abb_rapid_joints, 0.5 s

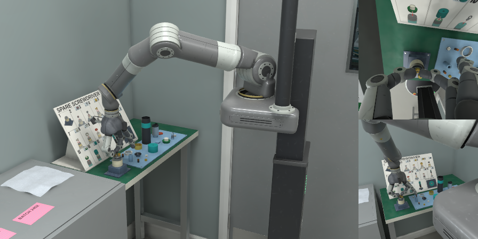R joints -44 67 -48 95 45 56 52, 623 87 80, 0 -6 -100, -11 -99 6, 5, tips 0 -16 158, 30 101 174, 0 12 160, -30 101 174. Torso joints 852. Base. Camera -199 1776 899, 29 -90 -34, -95 -30 0
MoveAbsJ [-44.3,66.9,-47.7,95.2,45.2,55.8,52.2], vmax, fine, tool0;
g_MoveTo 4.5;
Set_thumb [0.0,-16.2,157.8];
Set_index [30.3,101.0,173.7];
Set_middle [0.0,11.6,159.8];
Set_ring [-30.3,100.7,173.5];
Set_torso [851.7];
Set_base [0.0,0.0,0.0];

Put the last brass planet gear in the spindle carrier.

g_MoveTo 12.6;
Set_thumb [0.0,-19.2,157.7];
Set_index [30.3,119.1,161.5];
Set_middle [0.0,16.8,159.8];
Set_ring [-30.3,119.1,161.3];
Set_base [-0.1,0.0,0.0];
